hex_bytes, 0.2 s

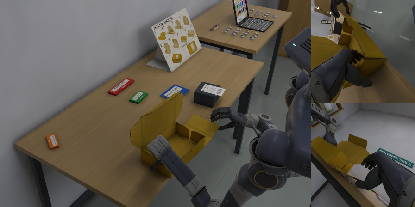R 288 986 1270, -91 41 -1, -40 -90 -14, 53, tips 15 12 125, 21 81 125, 4 81 125, -12 80 121, -28 83 109. L 21 1018 1037, -39 90 22, -63 -9 -77, 81, tips 14 -1 125, 20 -101 125, 4 -94 125, -13 -92 121, -28 -93 107. Base. Camera 1040, 0 57 82, 100 -1 0

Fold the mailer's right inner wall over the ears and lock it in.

8269327B58318727B574E8008008008008008008008008008008008008008008008008008008008008004F5800800800800800800800800800800800800800800800800800800
